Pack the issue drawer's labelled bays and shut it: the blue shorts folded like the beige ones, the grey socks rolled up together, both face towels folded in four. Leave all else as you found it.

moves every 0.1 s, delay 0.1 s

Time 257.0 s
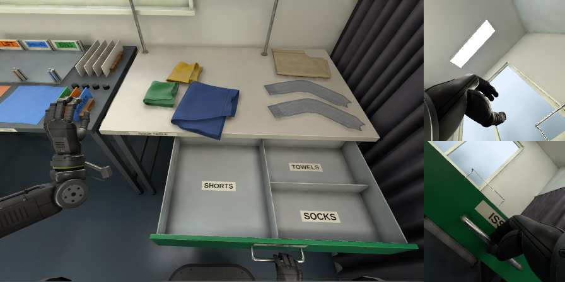C553 R551675266503571570502430571000t513532604i519545606m503544605r489547601l477546591e541599180 L419579338501497600500600503032t513483604i518438606m504438606r490438602l477436592e374570245 E500553

R499498488
Rl502496498
Ri498490496
hold
Rl502497499
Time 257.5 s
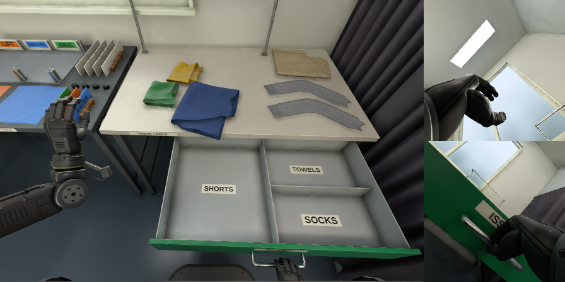C553 R551675263503571570502430571000t513532604i519545605m503544605r489547601l477546591e541598179 L419579338501497600500600503032t513483604i518438606m504438606r490438602l477436592e374570245 E500553

Ri498489495
Rt503520491i498491496r501495497l502498499
Rt501507498i499497499m500499500r500498499l501499500
Rt500499500i500501500m500501500r500501500l499500500
Rt500499500i501501500m500501500r500501500l500501500
Rt501499500i501501500m500502500r500501500l500502500
Rt501499499i500502499m500502499r500502500l500503500
Rt501496500i500507500m500507500r500504500l500506500
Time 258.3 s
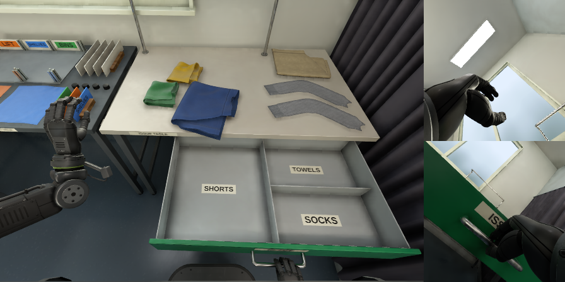C553 R551674263502571570502430571006t513529605i519548606m503547606r489550601l476548591e541598179 L419579338501497600500600503032t513483604i518438606m504438606r490438602l477436592e375570245 E500553

Rt500489500i500513500m500513499r501509500l500509500
Rt500484500i499516499m501513499r500514501l500513501
Rt499489500i499511500m500511500r500510501l500511501
Rr500507500l501509500
Rt500499500i499501500r500502500
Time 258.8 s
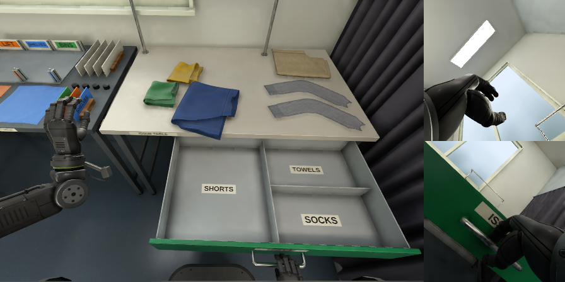C553 R551674263502571570502429571037t513514604i518564605m503563605r489563602l476563592e541598179 L419579338501497600500600503032t513483604i518438606m504438606r490438602l477436592e375570245 E500553

Rm500501500
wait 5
R501501501
hold
hold
R501500500
hold
hold
R506491490498495500500t500495500i500506500m500506500r500506500l500506500
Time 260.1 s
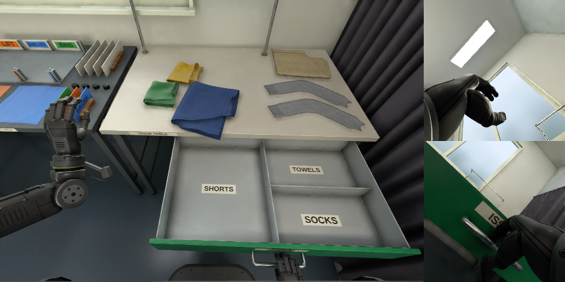C553 R551674263502571570502429571038t513514604i518564605m503565605r489565602l477567592e541598179 L419579338501497600500600503032t513483604i518438606m504438606r490438602l477436592e375570245 E500553

R511483480495489500500t500494500e532478478
R515476477493485500500e541471474
R516473481493483499500e542469476
R516470489493482499500e535471481
R515467494493481499500e509478487
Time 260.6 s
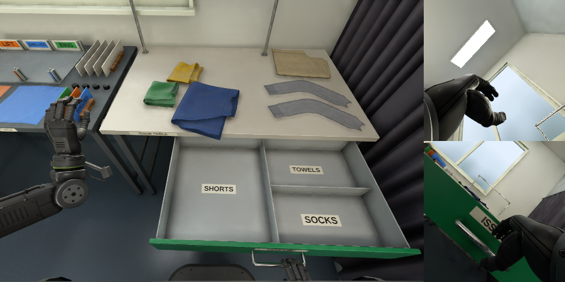C553 R555668257493576565492434575049t513508604i518570605m503570605r489571602l477573592e552590172 L419579338501496600500600504032t513483604i518438606m504438606r490438602l477436592e375571245 E500553

R514467496492481498500e486486492
R514468496491482497500e476492495
R513469496491483497500e480496498
R512469498491484497500e489498499
R509470500493485497500e496499500
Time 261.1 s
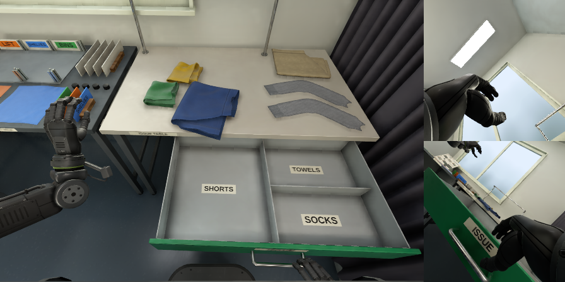C553 R560654255480582553469443576050t513508604i518570605m503571605r489571602l477573592e551583168 L419579338501497600501600503032t513483604i518438606m504438606r490438602l477436592e375571245 E500553

R507471503494487497500e502499499
R503471510496488498500e512500500
R501470519496489498500
R498469530497490499500
R496468540498490499500
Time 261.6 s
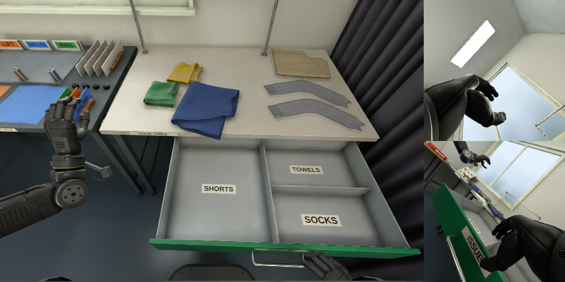C553 R562642257474588541452452574050t513508604i518570605m503571605r489571602l477573592e553583167 L419579338501496600500600504032t513483604i518438606m504438606r490438602l477436592e375571245 E500553

R494469548498491499500
R492470554499492499500e549529530
R490472557499493499500e543538540
R488475558499494499500e539541549
R487480557500496499500
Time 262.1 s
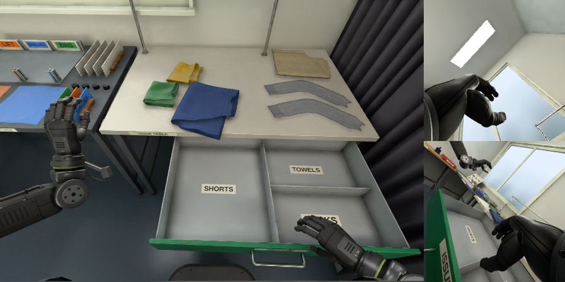C553 R559629276471589534442455568050t513508604i518570605m503571605r489571602l477573592e572592176 L419579338501497600500600503032t513483604i518438606m504438606r490438602l477436592e374570245 E500553

R485486554500497499500e534531555
R484492549e527527552
R482496545501500500500
R480498543502502501500
R477500542502503501500
